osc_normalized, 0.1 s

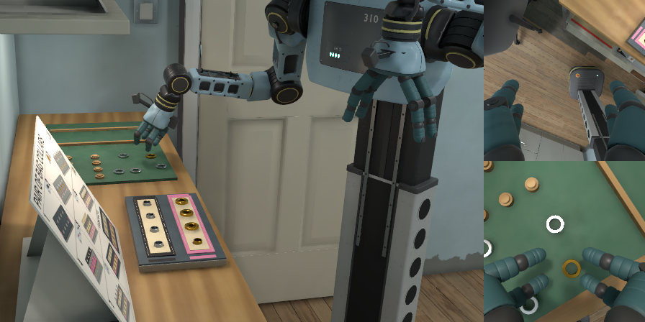R 261 -565 901, 22 -35 -91, -86 -51 -1, 38, tips 19 -27 112, 19 27 112, -19 27 112, -19 -27 112. L 431 289 1210, 0 0 -100, 0 -100 0, 112, tips 19 66 131, 19 -66 131, -19 -66 131, -19 66 131. Base. Camera 1326 813 1494, -68 -65 -34, -70 71 5

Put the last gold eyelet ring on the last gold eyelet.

[0.000, 0.000, 0.000, 0.000, 0.000, 0.000, 0.31, 0.000, 0.000, 0.000, 0.000, 0.000, 0.000, 0.000, 0.000, 0.000, 0.000, 0.000, 0.000, 0.000, 0.000, 0.000, 0.000, 0.000, 0.000, -1.00, 0.000, 0.000, 0.000, 0.000, 0.000, 0.000, 0.000, 0.000, 0.000, 0.000, 0.000, 0.000, 0.000, 0.000, 0.000]
